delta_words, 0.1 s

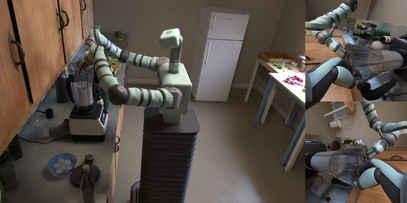R -397 555 1374, -56 82 -14, 24 0 -97, 0, tips 13 36 103, 17 47 104, 3 47 105. L -366 555 1237, -56 82 -12, 23 1 -97, 0, tips 13 -34 104, 18 -43 105, 4 -45 105. Base. Camera 1036, 4 50 87, 100 -7 0

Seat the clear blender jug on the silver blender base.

R left 1 tipaway 0 open 1t502532479i499477487m501489494 L left 1 tipaway 0t506464477i497524486m500514492 B500500500
